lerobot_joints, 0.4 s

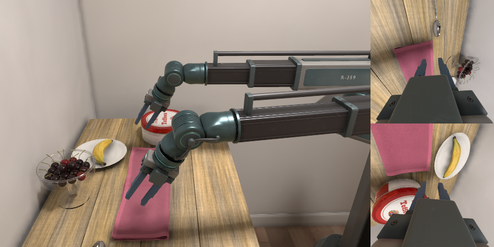R joints 47 119 114 -13 -60 -87, 534 -749 985, 20 -49 -85, 64 -59 50, 31. L joints -37 224 231 12 -60 78, 802 -452 985, 29 -45 -85, 61 -59 52, 31. Torso joints 699. Camera 1157 42 1499, -65 -61 -46, -68 73 0
{"right_j1.pos": 46.6, "right_j2.pos": 119.2, "right_j3.pos": 113.8, "right_j4.pos": -12.9, "right_j5.pos": -60.1, "right_j6.pos": -87.1, "right_grip.pos": 39, "left_j1.pos": -37.0, "left_j2.pos": 223.7, "left_j3.pos": 230.6, "left_j4.pos": 12.2, "left_j5.pos": -60.0, "left_j6.pos": 77.6, "left_grip.pos": 39, "t1.pos": 698.8}

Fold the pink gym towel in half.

{"right_j1.pos": 46.6, "right_j2.pos": 119.0, "right_j3.pos": 113.6, "right_j4.pos": -12.9, "right_j5.pos": -60.0, "right_j6.pos": -87.1, "right_grip.pos": 39, "left_j1.pos": -37.0, "left_j2.pos": 223.8, "left_j3.pos": 230.8, "left_j4.pos": 12.2, "left_j5.pos": -60.0, "left_j6.pos": 77.6, "left_grip.pos": 39, "t1.pos": 697.8}
